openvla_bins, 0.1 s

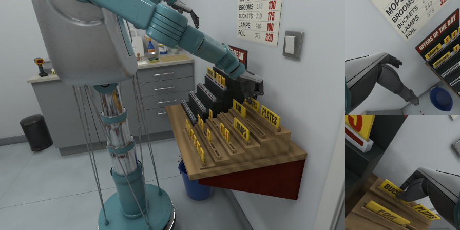R 319 -60 882, 18 89 42, 98 -18 -2, 0, tips 15 39 125, 16 54 126, 6 44 74. L 74 -467 1176, 9 90 42, -98 15 -11, 96, tips 15 12 123, 21 -106 124, 4 -106 125. Base. Camera 479, -9 -90 -42

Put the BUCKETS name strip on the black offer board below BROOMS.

127 123 126 128 128 128 0 128 129 128 128 127 128 128 128 128 128 128 128 128 128 128 255 128 128 128 128 128 128 128 128 128 128 128 128
